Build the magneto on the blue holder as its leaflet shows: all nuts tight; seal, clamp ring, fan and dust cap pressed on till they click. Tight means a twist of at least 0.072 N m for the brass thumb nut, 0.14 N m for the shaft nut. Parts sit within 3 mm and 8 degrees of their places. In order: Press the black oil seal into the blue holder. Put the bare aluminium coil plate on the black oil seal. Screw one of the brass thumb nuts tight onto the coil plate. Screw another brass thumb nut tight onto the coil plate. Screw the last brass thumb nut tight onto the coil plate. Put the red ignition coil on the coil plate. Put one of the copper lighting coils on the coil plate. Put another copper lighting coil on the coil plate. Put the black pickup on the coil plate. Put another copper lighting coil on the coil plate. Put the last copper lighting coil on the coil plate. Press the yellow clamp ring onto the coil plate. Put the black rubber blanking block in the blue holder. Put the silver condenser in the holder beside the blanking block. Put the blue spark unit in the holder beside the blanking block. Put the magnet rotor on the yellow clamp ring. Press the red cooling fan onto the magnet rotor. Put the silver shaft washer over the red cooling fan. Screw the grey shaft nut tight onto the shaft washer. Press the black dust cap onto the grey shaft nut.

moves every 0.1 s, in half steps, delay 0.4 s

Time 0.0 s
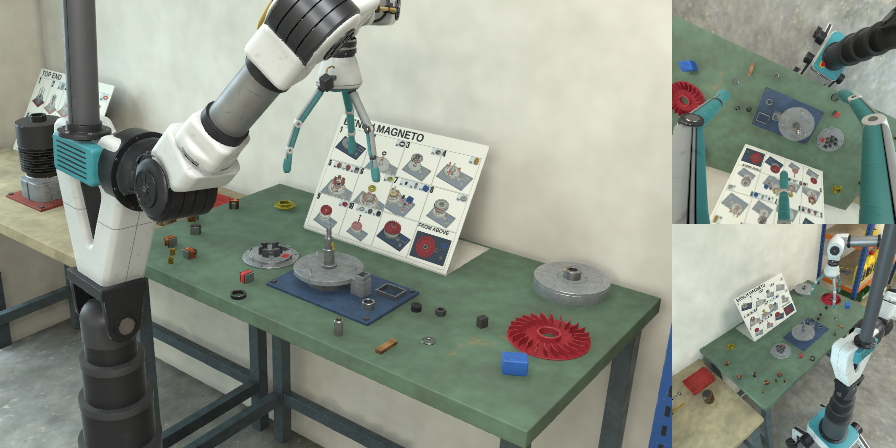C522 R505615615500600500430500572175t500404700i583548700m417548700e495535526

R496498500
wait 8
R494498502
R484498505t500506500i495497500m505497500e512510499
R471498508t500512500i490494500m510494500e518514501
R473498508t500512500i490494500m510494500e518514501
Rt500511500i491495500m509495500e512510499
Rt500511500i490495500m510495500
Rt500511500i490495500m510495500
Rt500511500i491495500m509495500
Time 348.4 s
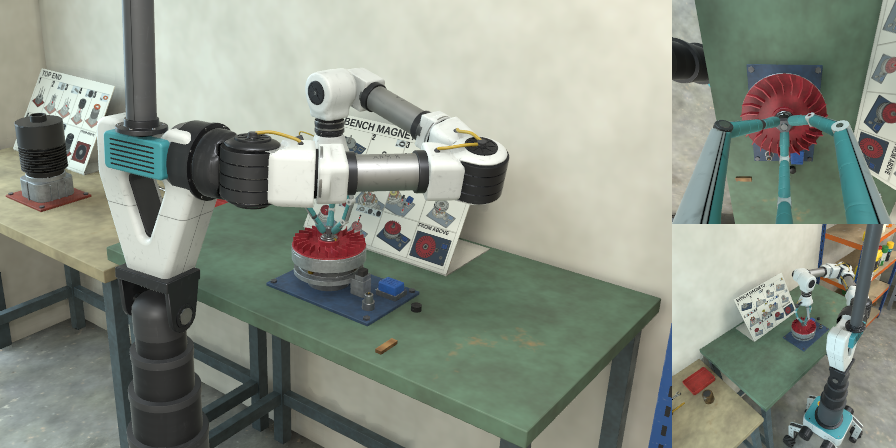C522 R500661646500600500599500516014t500487699i512506699m489507699e563608588

R498498498502644500500
R498498498500644500500
R498498498500642500500e501490486
R496498500500642500500
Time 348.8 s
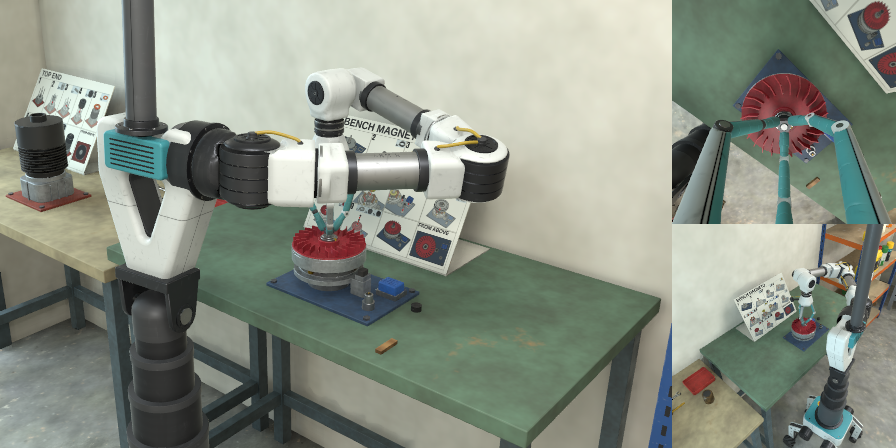C522 R500661646500600500584500446014t500487699i512506699m489507699e563607588

R496498500500642498500
R496498500500642500500
R498498500500642500500e501490488
R498498498500642500500
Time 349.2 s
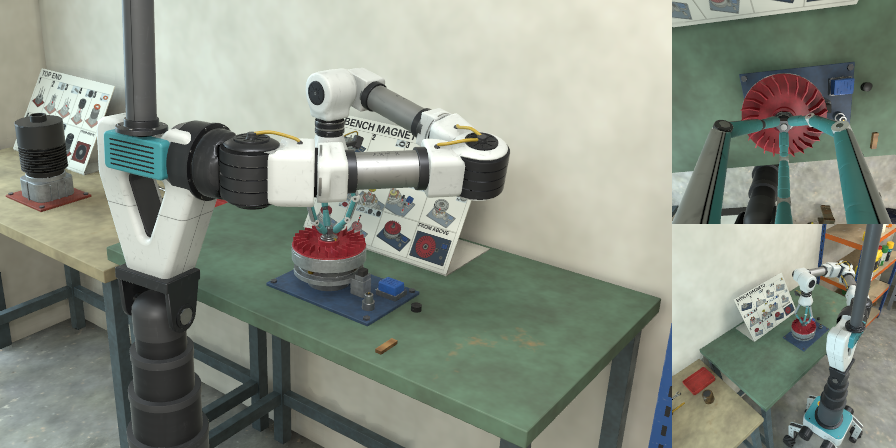C522 R500661646500600500505500400014t500487699i512506699m488507699e563605587

R496498498500642500500
R496498500500642500500
R496498500500642500500
R496498500500642500500e501492490
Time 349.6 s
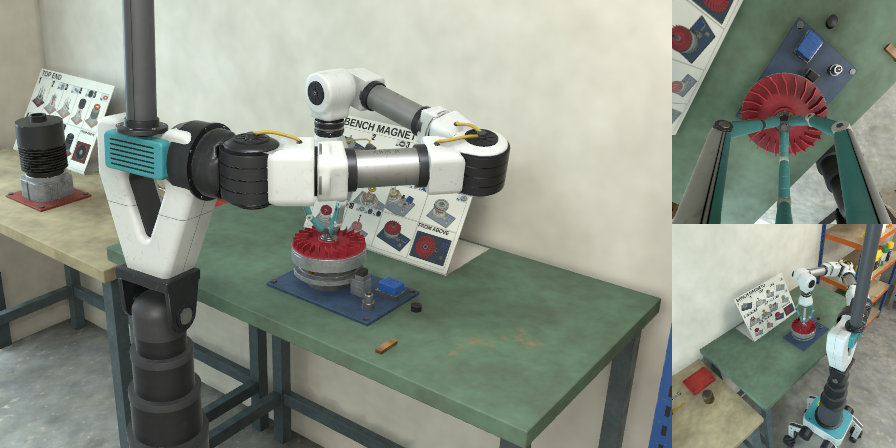C522 R500661646500600500437500422014t500487699i512506699m488507699e563604587

R496498500500634500500
R498498500500596500500
hold
R496498500500518500500
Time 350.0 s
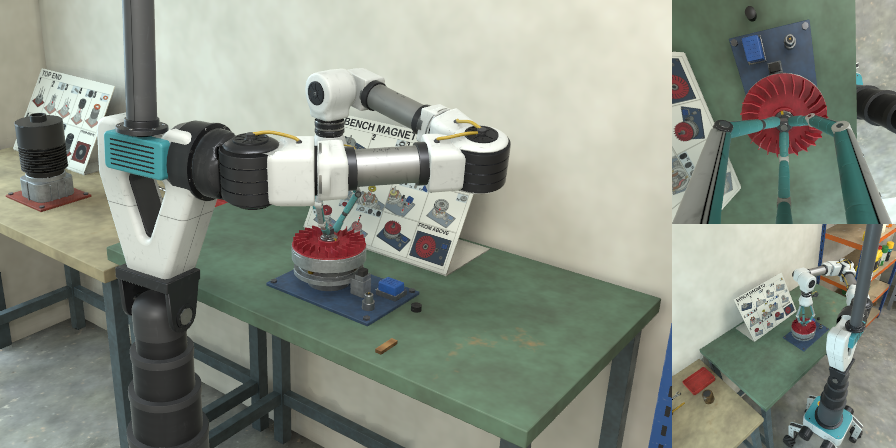C522 R500661646500600500400500505014t500487699i512507699m488507699e563602587

hold
hold
hold
R496498500500490500500t500506498i493496497m507495497
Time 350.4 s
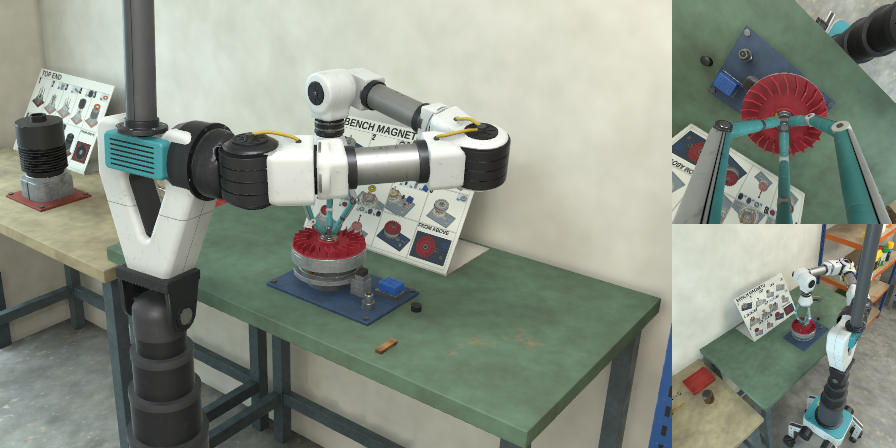C522 R500661646500600500415500553014t500487699i512507699m489507699e563601586

R496498500500474500500t500501500i500500501m501500500
R496498500500438500500t500499500i501500500m499501500
R498498500500402500500t500498500i502501500m499501500e501504490
R498498500500374500500t500498500m499501500
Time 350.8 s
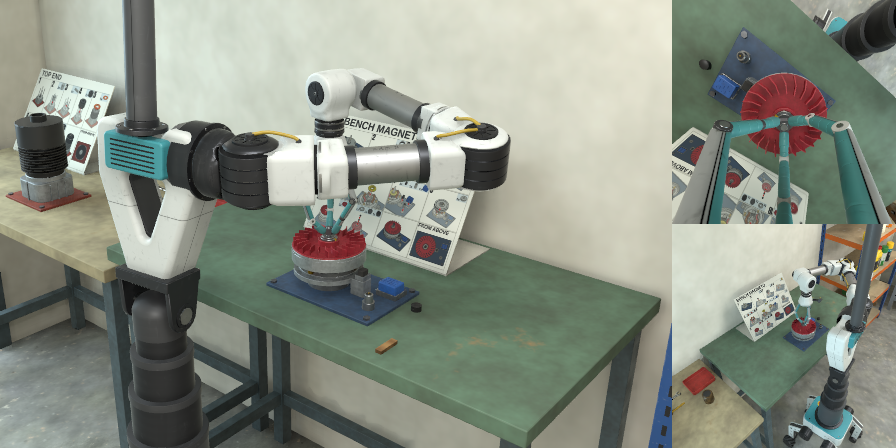C522 R500661646500600500416500554014t500487699i512507699m488507699e563601587

R498498500500364500500
R496498500500360498500i501500500m500501500
R496498498500360498500
R496498500500360500500e500506492
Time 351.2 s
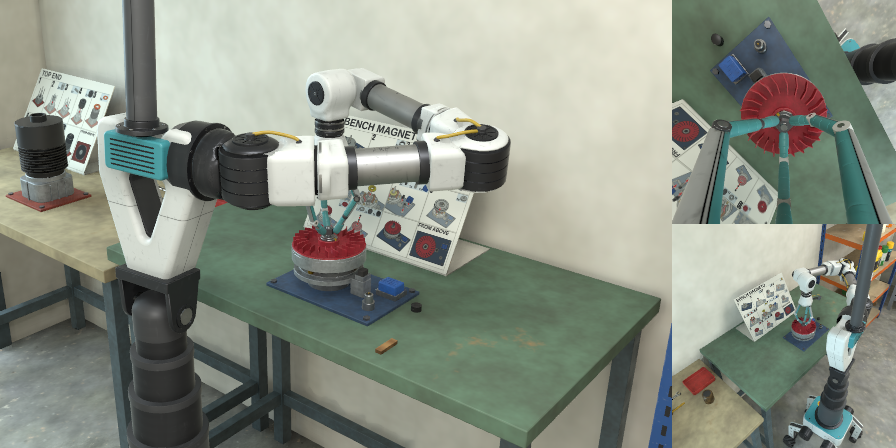C522 R500661646500600500402500518019t500484699i514508699m486508699e563602587

R496498500500360500500t500499500m499500500
R498498500500360500500
R498498500500360500500t500499500
R498498500500360500500t500499500
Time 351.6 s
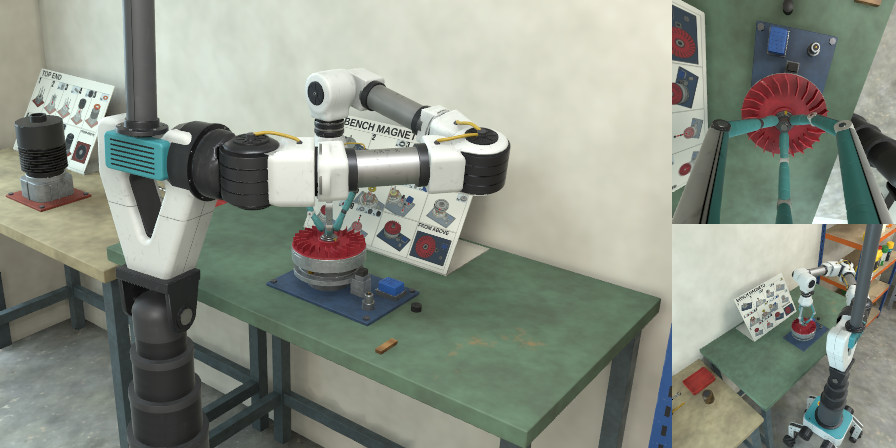C522 R500661646500600500426500432021t500483699i515508699m486509699e563604587

R496498498500360500500i501501500m499501500e501506490
R496498498500360498500
R496496500500360498500
R496498500500360500500
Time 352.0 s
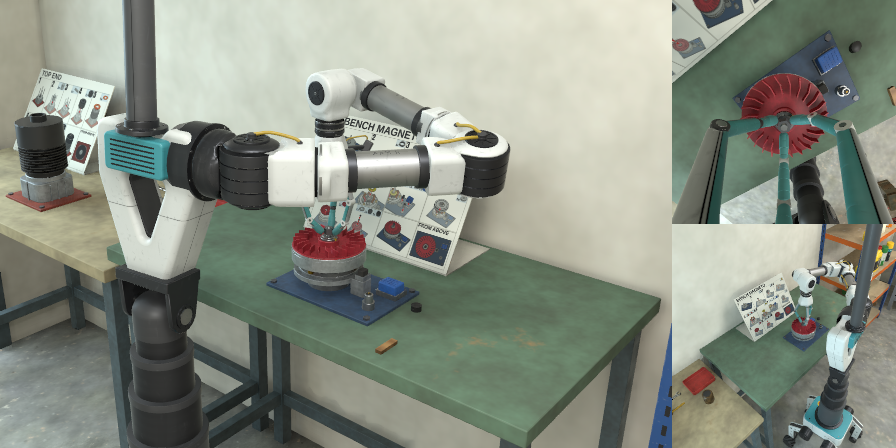C522 R500661646500600500500500400022t500482699i515509699m485509699e563606588

R498498500500360500500
R498498498500360500500e501508488
R498498498500360500500
R496498500500360500500
